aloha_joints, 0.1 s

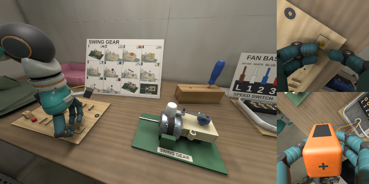R joints 84 100 -54 125 -69 94 -84, 341 -334 318, 2 1 -100, 67 -75 1, 36, tips 0 -26 145, 12 26 146, -12 27 146. L joints 60 66 -69 118 -110 78 -94, 370 231 34, -1 0 -100, -94 -34 0, 17, tips 0 17 130, 12 -17 130, -12 -17 131. Torso joints 474. Base. Head 5 32. Camera 197 8 287, 84 8 -53, 9 -100 0
[1.053, 1.146, -1.197, 2.064, -1.920, 1.359, -1.633, 0.13, 0.000, 0.017, 0.130, 0.012, -0.017, 0.130, -0.012, -0.017, 0.131, 1.472, 1.752, -0.941, 2.181, -1.198, 1.642, -1.459, 0.28, 0.000, -0.026, 0.145, 0.012, 0.026, 0.146, -0.012, 0.027, 0.146, 0.474, 0.000, 0.000, 0.000, 0.094, 0.560]

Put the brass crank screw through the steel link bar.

[1.037, 1.133, -1.208, 2.048, -1.952, 1.342, -1.632, 0.13, 0.000, 0.016, 0.130, 0.012, -0.016, 0.130, -0.012, -0.017, 0.131, 1.473, 1.752, -0.940, 2.181, -1.196, 1.644, -1.459, 0.16, 0.000, 0.002, 0.134, 0.012, 0.001, 0.137, -0.012, 0.001, 0.137, 0.474, 0.000, 0.000, 0.000, 0.092, 0.559]
